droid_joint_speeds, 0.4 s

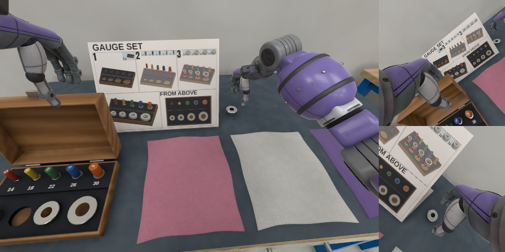R joints 88 29 -44 73 46 -72 14, 680 -173 922, -1 0 -100, 97 25 -1, 66, tips 15 7 125, 21 87 126, 4 88 126, -12 87 122. L joints 134 71 -80 128 78 -87 57, 457 239 1103, 0 1 -100, -100 0 0, 61, tips 15 -9 125, 21 -84 125, 4 -85 125, -12 -85 122. Torso joints 407. Base. Head 0 46. Camera 175 0 1288, 70 0 -72, 0 -100 0

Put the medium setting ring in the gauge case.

[-0.02, -0.23, -0.04, -0.54, -0.06, 0.36, -0.21, 0.32, 0.000, 0.000, 0.000, 0.000, 0.000, 0.000, 0.000, 0.000, 0.000, 0.000, 0.000, 0.000, 0.00, 0.00, 0.00, 0.00, 0.00, 0.00, 0.00, 0.37, 0.000, 0.000, 0.000, 0.000, 0.000, 0.000, 0.000, 0.000, 0.000, 0.000, 0.000, 0.000, 0.000, 0.000, 0.000, 0.000, 0.00, 0.00]
